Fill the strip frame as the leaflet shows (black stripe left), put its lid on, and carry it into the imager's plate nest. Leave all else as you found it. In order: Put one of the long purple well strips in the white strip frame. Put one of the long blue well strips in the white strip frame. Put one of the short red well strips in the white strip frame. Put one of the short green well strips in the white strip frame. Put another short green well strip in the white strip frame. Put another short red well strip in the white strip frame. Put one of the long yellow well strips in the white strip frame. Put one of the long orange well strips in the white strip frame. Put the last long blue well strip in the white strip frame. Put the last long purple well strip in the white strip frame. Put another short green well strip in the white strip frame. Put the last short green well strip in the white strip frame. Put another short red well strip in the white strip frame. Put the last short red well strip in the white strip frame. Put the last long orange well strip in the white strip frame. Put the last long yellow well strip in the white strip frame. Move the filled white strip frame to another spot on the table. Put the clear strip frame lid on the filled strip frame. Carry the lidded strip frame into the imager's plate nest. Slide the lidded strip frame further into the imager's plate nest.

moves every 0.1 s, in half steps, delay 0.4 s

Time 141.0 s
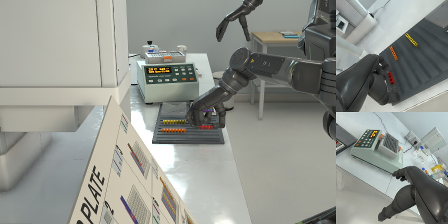C518 R565557656500600500400500503096t515488623i521606624m504606625r487607622l472604602e663510686 L526602515500600500600500496019t516478606i517431607m506456569r490459561l479460555e590550443

L513498622e420488608
L515498621501500504500e430488612
L515500621
L515500621500502506500
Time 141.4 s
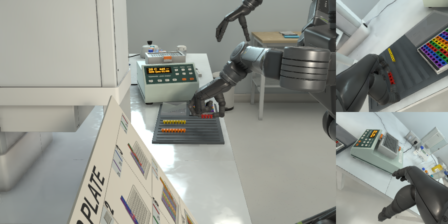C518 R565557656500600500400500503096t515488623i521606624m504606625r487607622l472604602e663510685 L528602538497600500600503496019t516478606i517431607m506456568r490459561l479460555e573546457

L516500617
L514500602501500504500e471498607
L510500581
L507508551
